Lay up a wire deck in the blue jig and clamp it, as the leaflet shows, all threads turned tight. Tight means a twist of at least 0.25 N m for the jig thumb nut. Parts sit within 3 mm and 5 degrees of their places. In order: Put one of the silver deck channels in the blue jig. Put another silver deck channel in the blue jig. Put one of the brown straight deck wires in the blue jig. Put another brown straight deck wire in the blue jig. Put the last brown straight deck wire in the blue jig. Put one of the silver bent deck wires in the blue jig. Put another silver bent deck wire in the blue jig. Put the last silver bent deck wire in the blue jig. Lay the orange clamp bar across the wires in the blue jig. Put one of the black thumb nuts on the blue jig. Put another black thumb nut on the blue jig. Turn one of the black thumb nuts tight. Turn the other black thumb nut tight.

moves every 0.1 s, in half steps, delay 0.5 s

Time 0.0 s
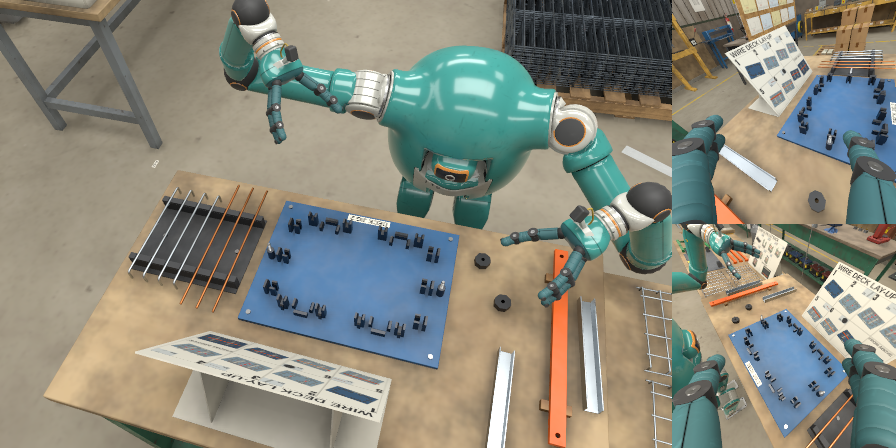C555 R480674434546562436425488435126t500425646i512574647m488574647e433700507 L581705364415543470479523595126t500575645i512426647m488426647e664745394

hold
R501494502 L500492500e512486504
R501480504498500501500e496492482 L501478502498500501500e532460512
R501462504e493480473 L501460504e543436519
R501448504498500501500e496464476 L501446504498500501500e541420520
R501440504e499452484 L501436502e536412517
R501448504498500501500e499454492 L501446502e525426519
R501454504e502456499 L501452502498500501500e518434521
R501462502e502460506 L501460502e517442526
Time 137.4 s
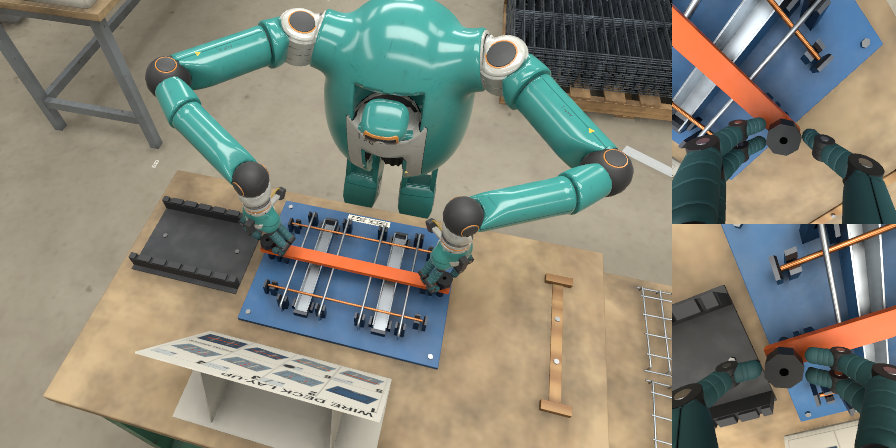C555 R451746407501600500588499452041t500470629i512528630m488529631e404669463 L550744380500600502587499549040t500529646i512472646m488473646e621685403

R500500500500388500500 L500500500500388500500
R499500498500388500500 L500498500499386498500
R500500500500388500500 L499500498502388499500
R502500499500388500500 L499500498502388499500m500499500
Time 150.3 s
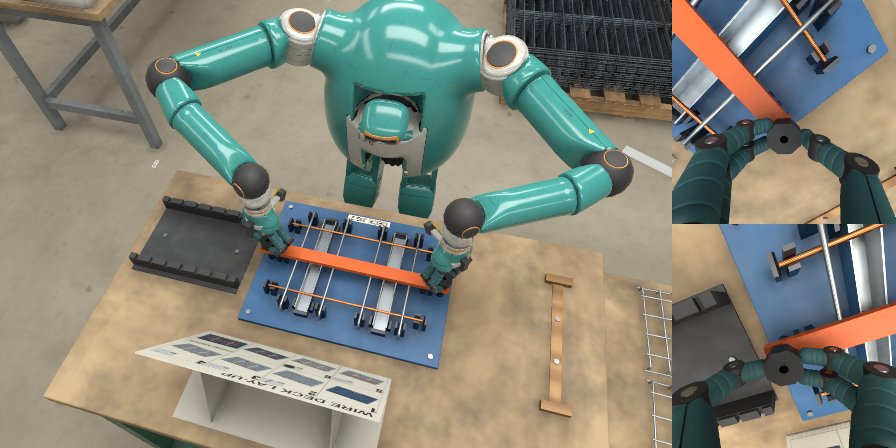C555 R451747407500600500585500447028t500476629i512522630m488520630e404670462 L551744380500600502586499552027t500523645i512480646m488479646e621685403

Rt500499500i500501500m500501500 L499498502500494500500t500501500i500499500m500499500
Rt500498500i500502500m500502500 Lt500502500i500498500m500498500
Rt500497500i500503500m500503500 L501500502t500502500i500497500m500497500
R501498502t500496500i500504500m500504500 L501498502t500503500i500496500m500497500
R501484502t500491501i500511502m500513502 L500484500t500511500i500489500m500488500
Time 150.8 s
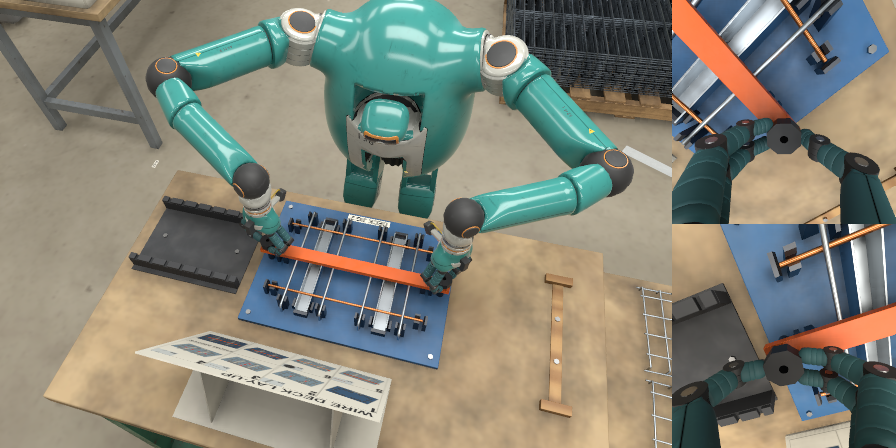C555 R451747407500600500585500448028t500476629i512522630m488520630e404670462 L551744380500600501585500553027t500523645i512480646m488479646e621685403

R500466500t500490504i500511505m500517505 L502466499i500488500m500486499
R497450505t500493504m500512505 L507450502i500490500m500490499
R491442513m500505503 L516442506m500496500
R478440527 L532442512
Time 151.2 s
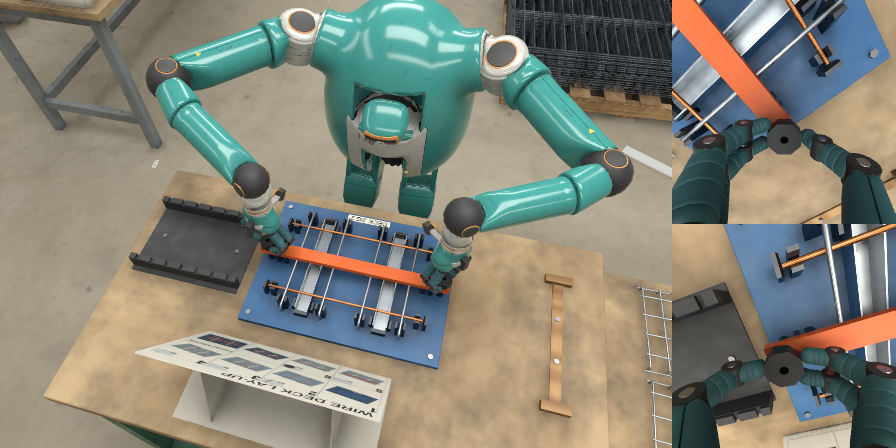C555 R451747407500600500586500450032t500474629i512524631m488522630e404670462 L550744380499600501584500555032t500526645i512478646m488476647e621685403

R469446538 L547446518
R466456543 L551456521
R468470542t500500501 L549468520
R472480535t500499501 L542482515
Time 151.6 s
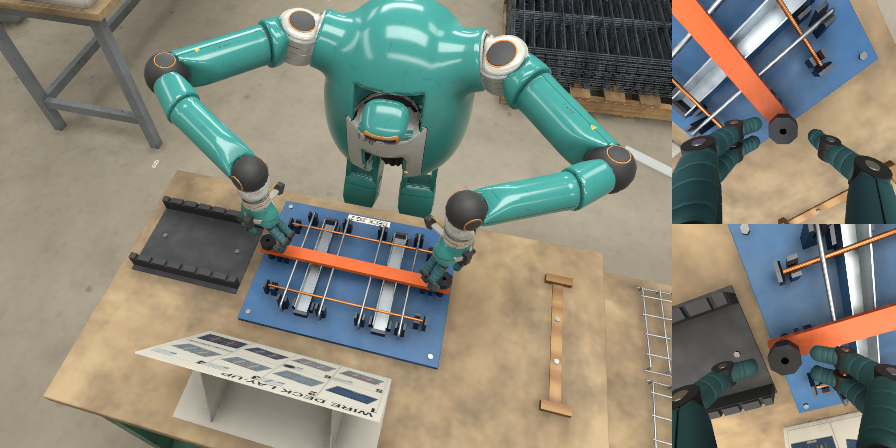C555 R451739408500600500586500450055t500464633i512535635m488537635e403665465 L551736380499600501584500555055t500536645i512466646m488464646e623680404

R480486524 L530486510
R489492513 L516492506
hold
hold
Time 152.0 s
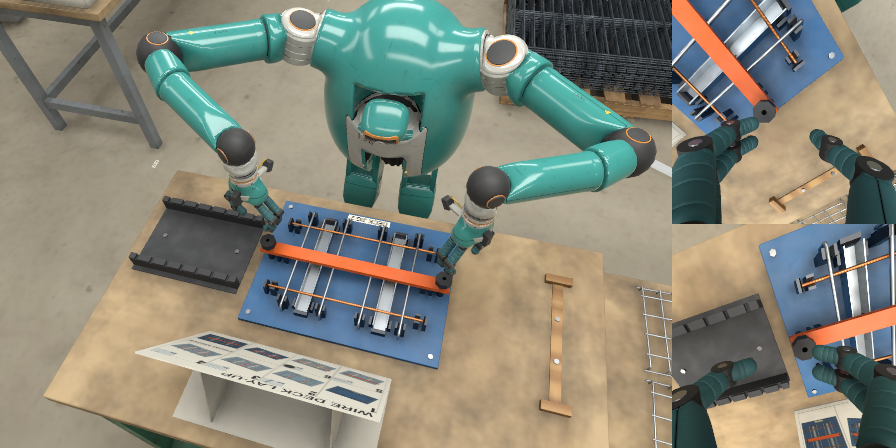C555 R445729415500600500586500450055t500464634i512536635m488537635e399661473 L560726383499600501584500555056t500537645i512465646m488464647e630675408

hold
hold
hold
hold
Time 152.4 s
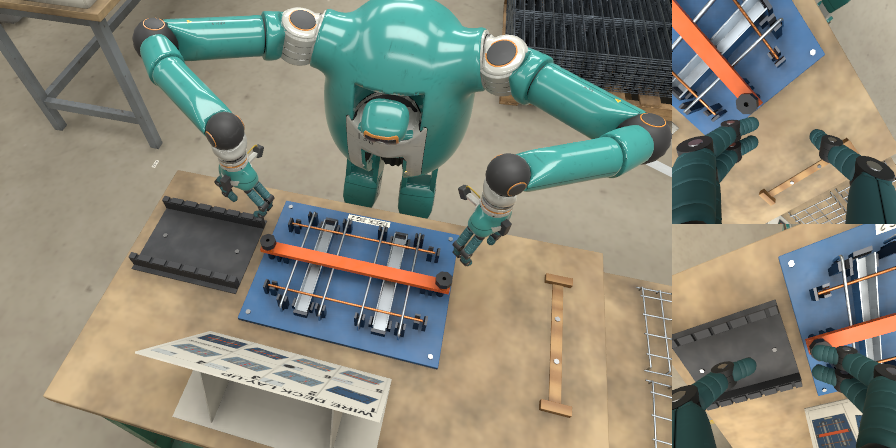C555 R441726421500600500587500450056t500463635i512536635m488537635e397659481 L566723386499600501584500555056t500537645i512465646m488464647e636672412

hold
hold
hold
hold
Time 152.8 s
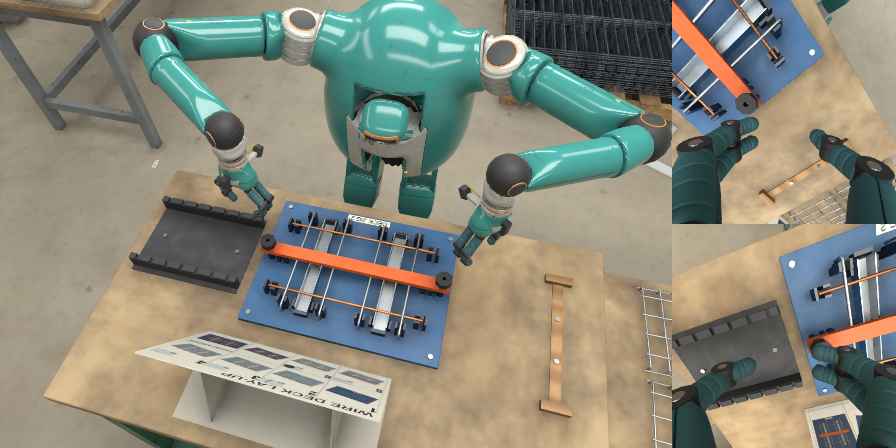C555 R441726421500600500587500450056t500463635i512536635m488537635e397659481 L566723386499600501584500555056t500537645i512465646m488464647e636672412

hold
hold
hold
hold
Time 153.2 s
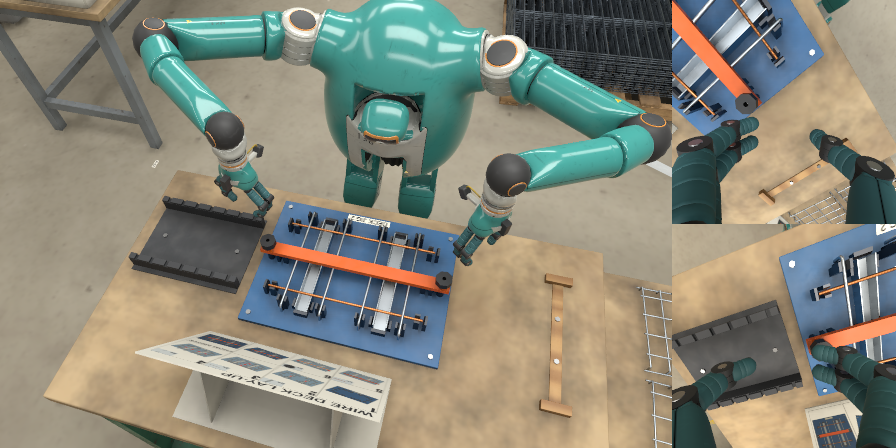C555 R441726421500600500586500450056t500463635i512536635m488537635e397659481 L566723386500600501584500555056t500537645i512465646m488464647e636672412

hold
hold
hold
hold
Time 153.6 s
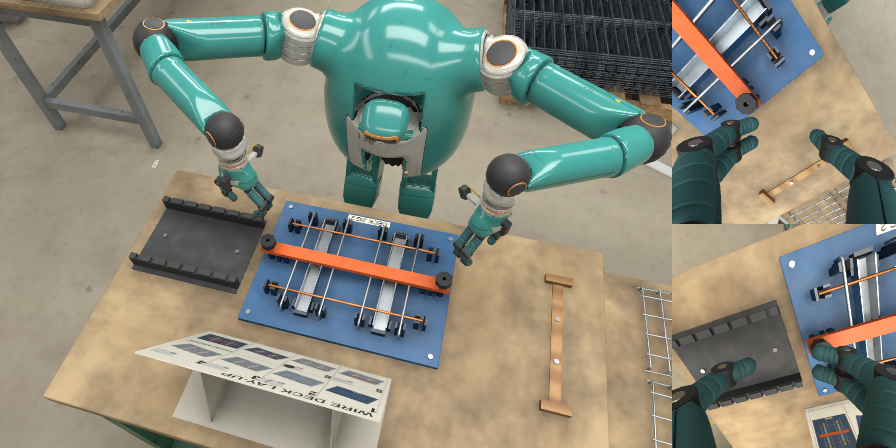C555 R441726421500600500586500450056t500463635i512536635m488537635e397659481 L566723386500600501584500555056t500537645i512465646m488464647e636672412

done
